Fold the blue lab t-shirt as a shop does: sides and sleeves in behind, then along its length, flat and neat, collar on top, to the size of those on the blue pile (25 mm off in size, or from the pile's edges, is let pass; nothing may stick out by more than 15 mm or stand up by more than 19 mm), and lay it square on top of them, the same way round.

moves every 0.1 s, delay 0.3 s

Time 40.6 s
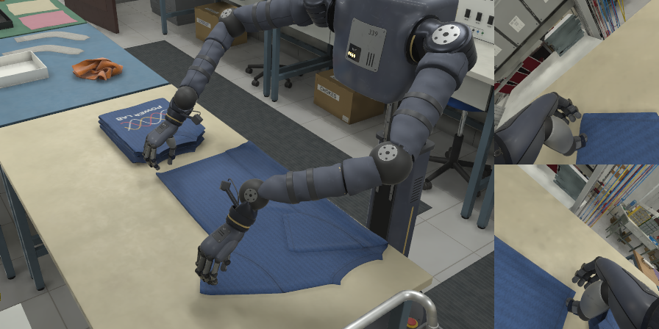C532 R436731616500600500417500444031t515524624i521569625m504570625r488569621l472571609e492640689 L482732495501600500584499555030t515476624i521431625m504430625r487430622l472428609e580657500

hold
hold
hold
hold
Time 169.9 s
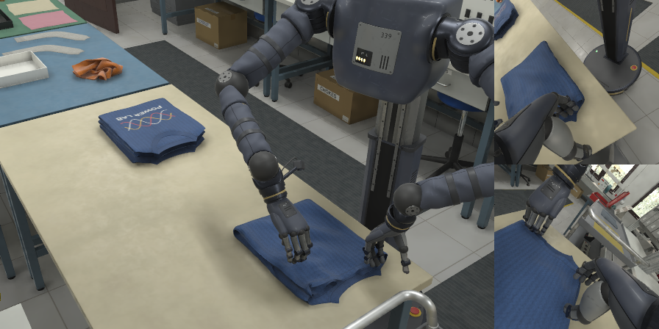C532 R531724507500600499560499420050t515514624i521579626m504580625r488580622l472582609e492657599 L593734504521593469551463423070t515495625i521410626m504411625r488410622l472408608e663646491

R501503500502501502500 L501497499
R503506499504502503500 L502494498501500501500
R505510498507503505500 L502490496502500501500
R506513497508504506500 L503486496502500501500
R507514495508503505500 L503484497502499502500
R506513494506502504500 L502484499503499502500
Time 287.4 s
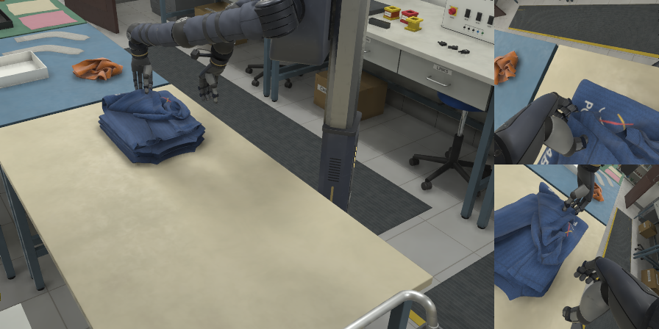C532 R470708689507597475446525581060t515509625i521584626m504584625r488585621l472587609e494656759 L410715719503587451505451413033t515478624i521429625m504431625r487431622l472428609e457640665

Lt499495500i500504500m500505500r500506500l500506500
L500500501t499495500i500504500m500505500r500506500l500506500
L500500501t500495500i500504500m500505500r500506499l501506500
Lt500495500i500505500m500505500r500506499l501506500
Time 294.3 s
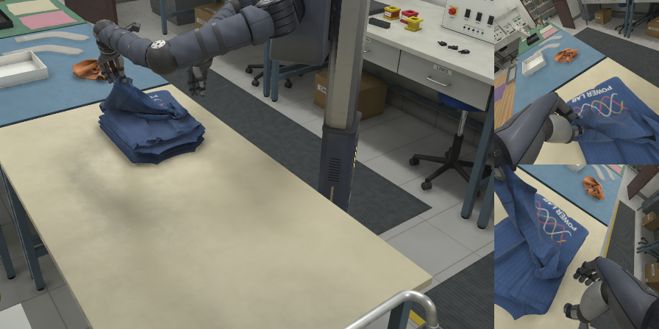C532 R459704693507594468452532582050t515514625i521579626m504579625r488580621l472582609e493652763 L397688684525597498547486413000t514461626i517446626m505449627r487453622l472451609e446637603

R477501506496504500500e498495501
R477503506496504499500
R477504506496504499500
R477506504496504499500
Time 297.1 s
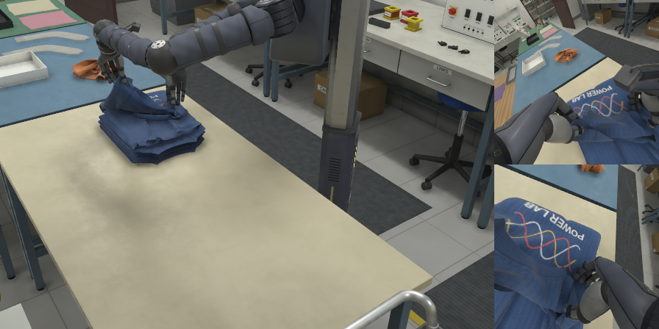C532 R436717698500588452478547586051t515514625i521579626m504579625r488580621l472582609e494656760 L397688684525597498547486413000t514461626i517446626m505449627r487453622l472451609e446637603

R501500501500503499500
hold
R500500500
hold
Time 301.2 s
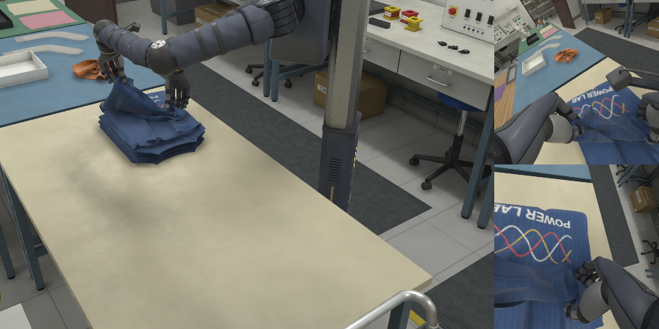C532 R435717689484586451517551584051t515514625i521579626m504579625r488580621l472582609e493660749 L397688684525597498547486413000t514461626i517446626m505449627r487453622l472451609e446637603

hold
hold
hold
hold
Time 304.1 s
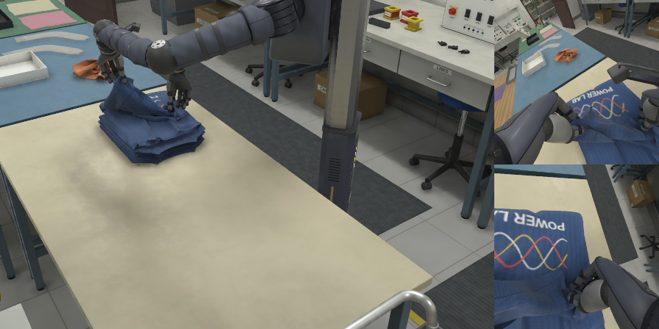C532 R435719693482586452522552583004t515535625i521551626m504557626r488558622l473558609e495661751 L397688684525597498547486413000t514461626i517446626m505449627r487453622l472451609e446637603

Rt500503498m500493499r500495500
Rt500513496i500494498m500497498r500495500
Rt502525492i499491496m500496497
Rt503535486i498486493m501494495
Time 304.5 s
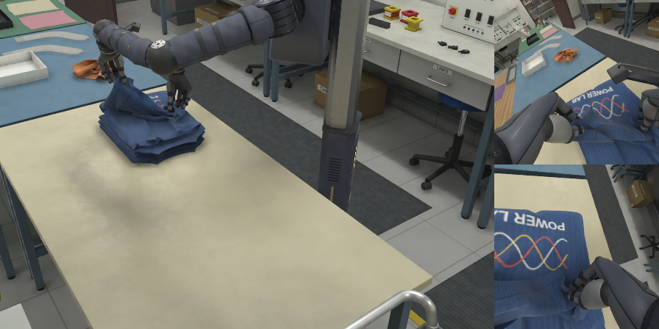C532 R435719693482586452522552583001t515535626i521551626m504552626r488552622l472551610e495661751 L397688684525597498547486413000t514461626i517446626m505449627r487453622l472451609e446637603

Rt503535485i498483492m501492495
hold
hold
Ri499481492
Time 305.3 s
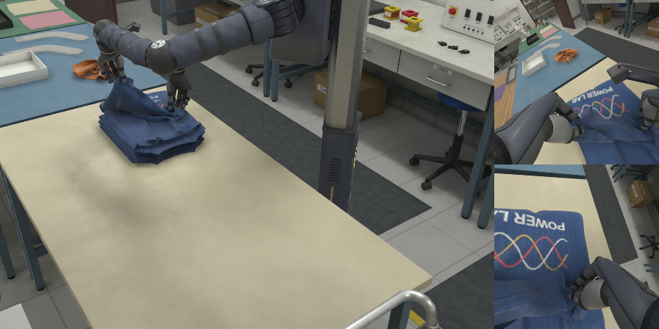C532 R435719693482586452522552583000t515537625i520552626m504552625r488547622l472549609e495661751 L397688684525597498547486413000t514461626i517446626m505449627r487453622l472451609e446637603

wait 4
R501498500500498500500 L500500499
R501496500501497501500 L500500498501500500500
R501493501503497502500 L500500497
R502491500505496502500 L500500496502500500500
R502489500506494503500 L500501494
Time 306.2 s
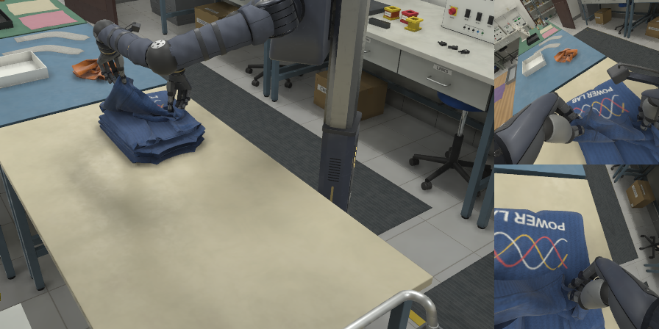C532 R436719693482586451521552583000t516537626i523551626m504552626r488547622l472549610e495661751 L397688684525597498547486413000t514461626i517446626m505449627r487453622l472451609e446637603

R502487499506492503500 L500501493502500500500
R503488500507492503500 L501501493502500500500
R503488500507492504500e494490502 L501501494502500500500
R503489500506492504500 L500502494502501500500
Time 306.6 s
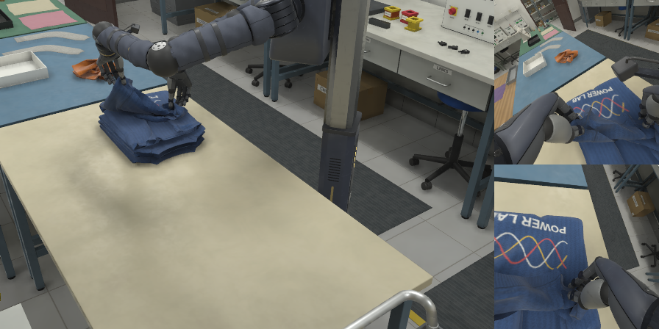C532 R436716693482588456513547587000t516537626i523551626m504552626r488547622l472549610e493659752 L397688682525597500547487413000t514461626i517446626m505449627r487453622l472451609e447638601

R503490500505492504500 L500502493502501499500
R504491501505491504500 L500502493
R504491501505491504500 L500501494501500500500
R504491501504491504500 L501502494502501500500
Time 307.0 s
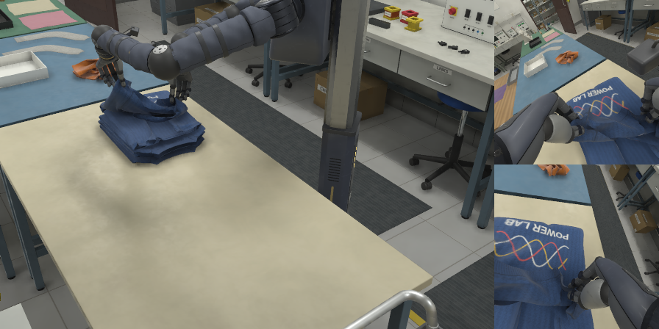C532 R437711693483591462500538592000t516537626i523551626m504552626r488547622l472549610e491656753 L397689679525597503546490412000t514461626i517446626m505449627r487453622l472451609e448639598

R504491500504491504500 L501502493
R504492500504490504500 L500502493501501500500
R504493500504490504500 L500502494502501500500
R504493501504491504500 L501503494
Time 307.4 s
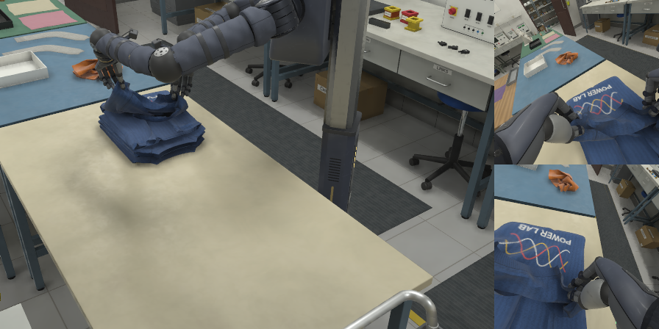C532 R439707694482592467486531594000t516537626i523551626m504552626r488547622l472549609e491653755 L397690677526596505545492411000t514461626i517446626m505449627r487453622l472451609e449640596

R505494500504491504500 L501503494501500500500
R505494500505491505500e498492506 L501503494502501500500
R505495500504491505500e497490505 L501503493
R504495500504491504500e499493506 L500503493501501500500
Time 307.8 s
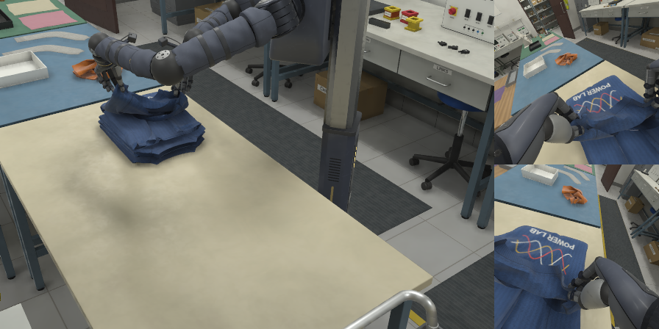C532 R441704694481593470470524592000t516537626i523551626m504553626r488547622l472549609e490651757 L397691674526596506544494411000t514461626i517446626m505449627r487453622l472451609e450641594

R505495500503490504500e500495506 L501503493502501500500
R505496500503490504500 L501504493
R505496499503491504500 L501503493501501499500
R505496499504491505500 L501503493501501499500
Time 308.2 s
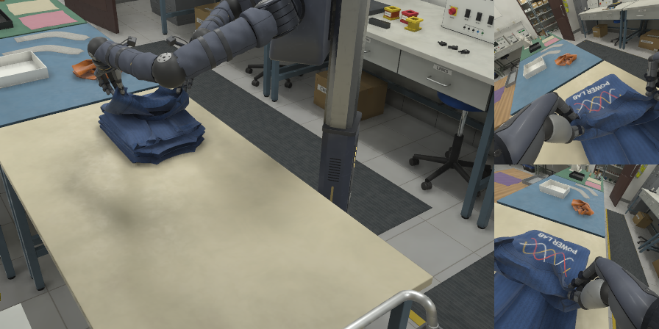C532 R442701694478594473457516589000t516537626i523551626m504553626r488547622l472549609e490648760 L397692671526596508543496410000t514461626i517446626m505449627r487453622l472451609e451642591

R505496499504490505500 L502505493502501500500
R505497499503490504500 L502505493
R505497499503491504500 L502504493502501500500
R505498499503492504500 L501504493
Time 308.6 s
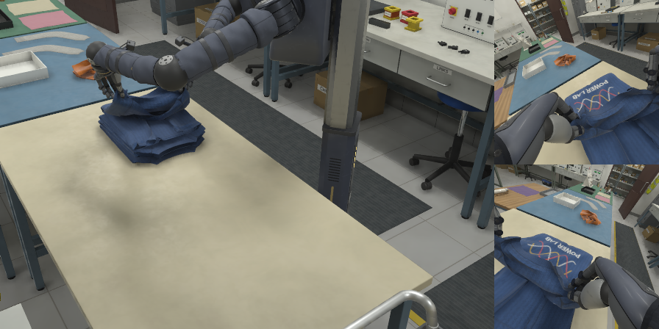C532 R444700694476594474443508582000t516537626i523551626m504553626r488547622l472549609e490646762 L398694668528596510542497409000t514461626i517446626m505449627r487453622l472451609e453643590

R504499499502493503500 L501504494
R503499499501495502500 L501502496501500500500
R502499499501497502500e499495501 L501501497
R501499499501498501500
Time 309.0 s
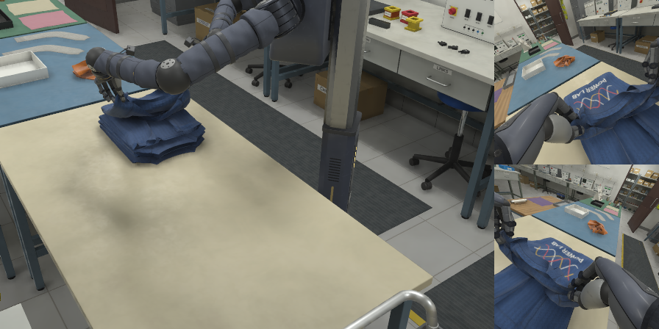C532 R446698693473593476432500574000t516537626i523551626m504553626r488547622l472549609e490644764 L399696665528595512541500409000t514461626i517446626m505449627r487453622l472451609e454644587

hold
hold
hold
hold
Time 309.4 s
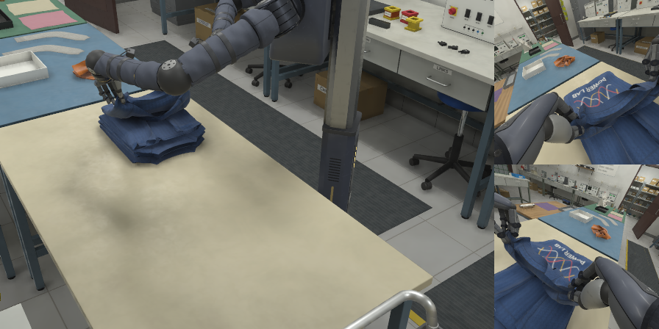C532 R447698693472593476428497570000t516537626i523551626m504553626r488547622l472549609e490642765 L399697664528595513541501409000t514461626i517446626m505449627r487453622l472451609e455644586

L500500500
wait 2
R501501500501499501500 L501500499501501500500
R502501499501498502500 L502501497501501501500
R504501497502497502500 L503502495502501502500
R505502496503496503500 L504502493504501502500
R506503495503495503500 L505503491505501502500
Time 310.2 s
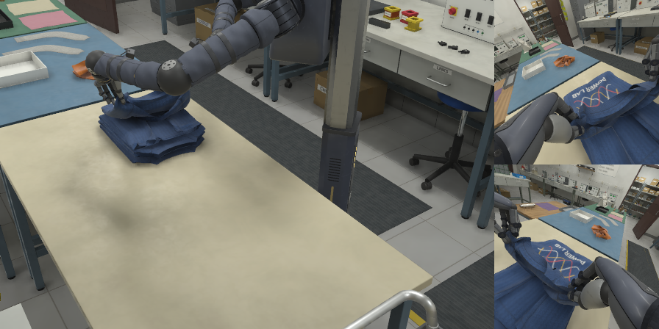C532 R447698693472593476428496569000t516537626i523551626m504553626r488547622l472549609e490643765 L399697664528595513540501408000t514461626i517446626m505449627r487453622l472451609e455645586

R506503494503495504500 L506504490505501503500
R507503494504494504500 L506504490505502503500
R507503494504494505500 L506504490506502503500
R506503494504494505500 L506504490506502503500
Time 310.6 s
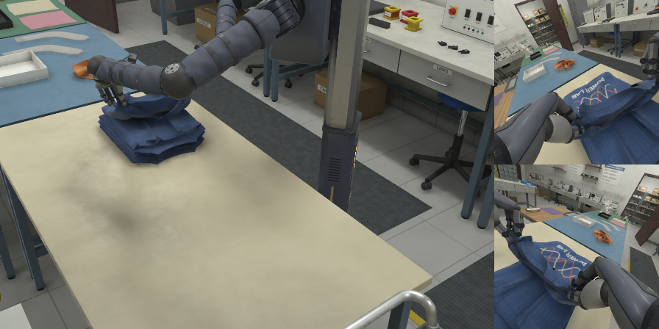C532 R449699691470593478424491565000t516537626i523551626m504553626r488547622l472549609e490643764 L400698661526595518539507408000t514461626i517446626m505449627r487453622l472451609e458646583

R506503494504494504500 L506504489505502503500
R507503495504494504500e496498494 L506504490505501503500e509501489
R507503495504494504500 L506504490506501503500
R507503494504494504500 L506504490506502503500
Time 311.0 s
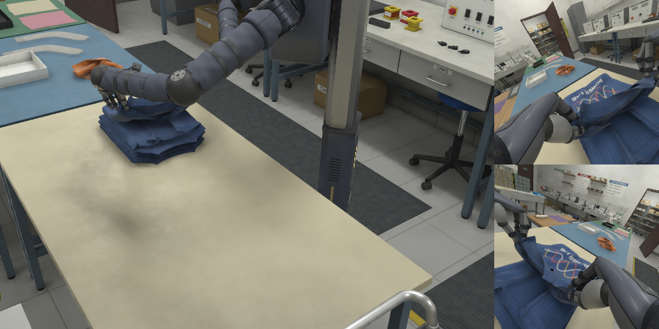C532 R451701689465592480420482557000t516537626i523551626m504553626r488547622l472549609e489644762 L403700657522594525536516408000t514461626i517446626m505449627r487453622l472451609e462648578

R506504494504494505500e501507496 L506504489505502503500
R506504494504494505500e504512497 L506504489505502503500
R507503495504494504500e504511497 L506504490505502503500
R506503496504495504500e503508498 L505503491505501503500
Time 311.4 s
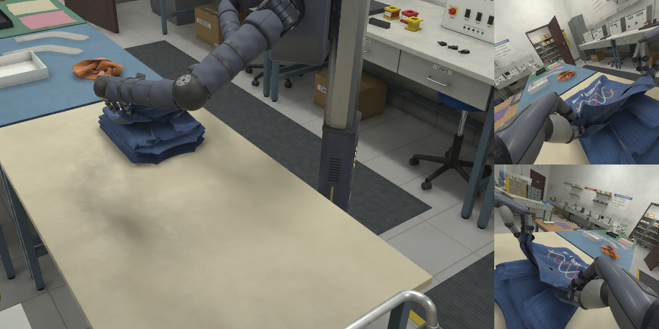C532 R454702686461591482417474548000t516537626i523551626m504553626r488547622l472549609e487643759 L405702653518593532533525409000t514461626i517446626m505449628r487453622l472451609e467650573

R505503496503496503500e503508498 L504502493504501502500
R504502497502497502500e504508500 L503502495503501501500
R503501498501498501500e504507501 L502502496502501501500
Re503505501
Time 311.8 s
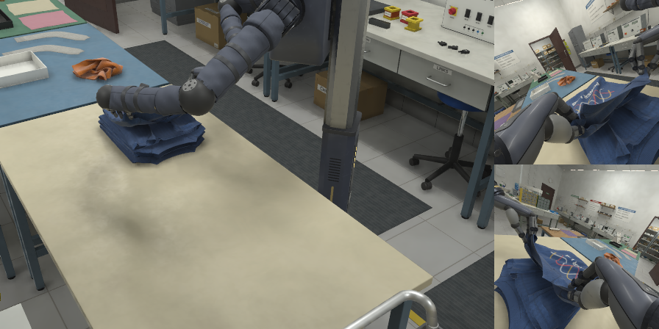C532 R456703684457589484415465539000t516537626i523551626m504553626r488547622l472549609e489648758 L407703649515591539529534410000t515461626i517446626m505449628r487453622l472451609e471651570

hold
hold
hold
hold
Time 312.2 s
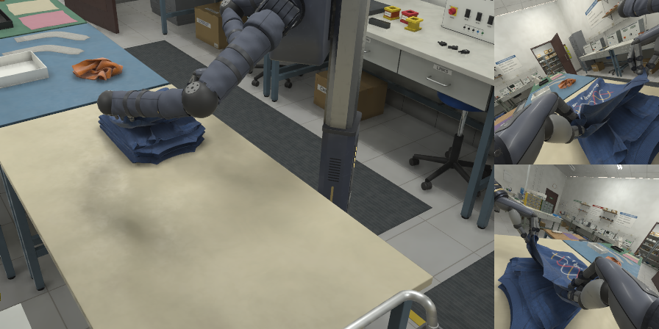C532 R457704683456588485414463536000t516537626i523551626m504553626r488547622l472549609e490651758 L408704647514590542527537411000t515461626i517446626m505449628r487453622l472451609e472652569

R501501499501499501500e502504500 L500501500
R502503499501498501500e505507501 L501503499501500501500
R502505498501498502500e506509501 L501505498502500501500
R502506498502498502500e506510500 L501506498502500501500
R503508497503497502500e506510500 L502508497503500502500
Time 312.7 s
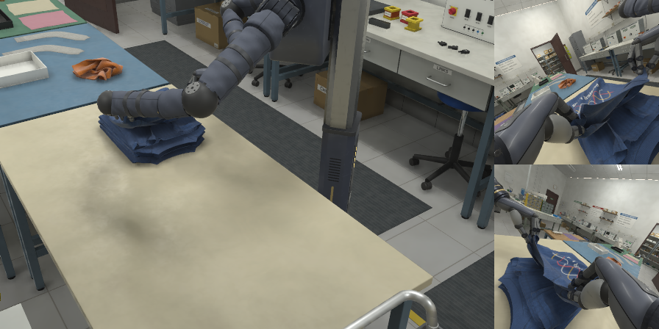C532 R457704683455588485414462535000t516537626i523551626m504553626r488547622l472549609e491651758 L408704647514590542527537411000t515461626i517446626m505449628r487453622l472451609e472652569

R503509497503496503500e506510500 L502509496503500503500
R504510497503495504500e506510500 L501509497503500502500
R504510497503495504500e506510500 L501510497503501502500
R503510497503496503500e506509500 L501510497504501502500
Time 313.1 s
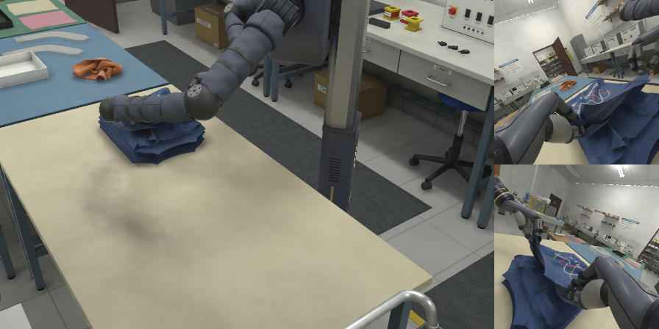C532 R458707682453587486414458530000t516537626i523551626m504553626r488547622l472549609e493655758 L409707646512588546526541413000t515461626i517446626m505449628r487453622l472451609e474654569

R503511497502496503500e507509499 L502510497504501502500
R503510497502496503500e507509500 L501510497503501502500
R503510498503497503500e508510500 L501511497503501502500
R502510498503497503500e508510499 L501510498503501502500
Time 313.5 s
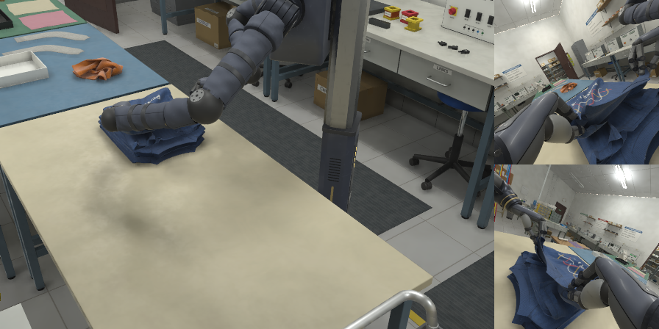C532 R459712680449585486415453522000t516537626i523551626m504553626r488547622l472549609e496660758 L409712645510586550524547415000t515461626i517446626m505449628r487453622l472451609e475658570

R502511498502497503500e508510500 L501510498503501501500
R502509498502497503500e508509500 L501510498503501501500
R502508499502498502500e508508501 L501508499
R501505499501498502500e507507502 L500505499501500501500
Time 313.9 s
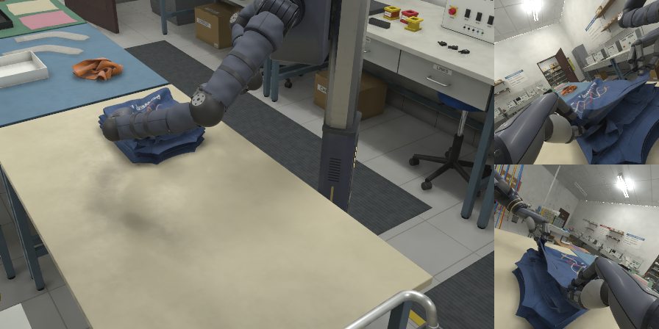C532 R460716679446583487416448516000t516537626i523552626m504553626r488547622l472549609e499664758 L410716644508584554521551417000t515461626i517446626m505449628r487453622l472451609e476661573

R501504500e507507502 L501504499501500501500
R501502500
hold
L499500500
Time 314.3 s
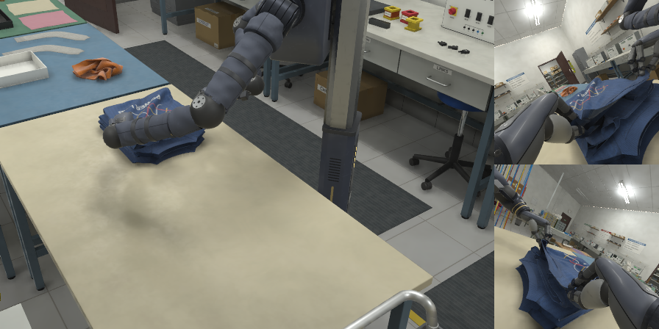C532 R461719678444582487417445512000t516537626i523552626m504553626r488547622l472549609e502667758 L410719644508582556520554418000t515461626i517446626m505449628r487453622l472451609e476663575

hold
hold
hold
hold
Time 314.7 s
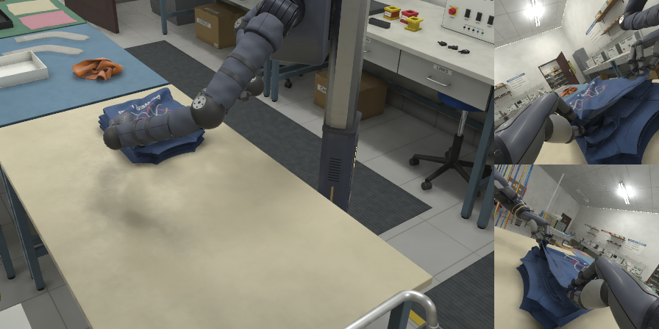C532 R461720678444582487417445512000t516537626i523552626m504553626r488547622l472549609e503668758 L410719644508582557520554419000t515461626i517446626m505449628r487453622l472451609e477664575

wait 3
R501500500501498500500e503501503
R501500500501496500500e505502506 L501500499500501500500
R501500499501494501500e505500509 L501499498
R502500499502492501500 L501499498501501501500
R502500499502491501500 L501499497
R502500498502491500500 L501500498500502501500
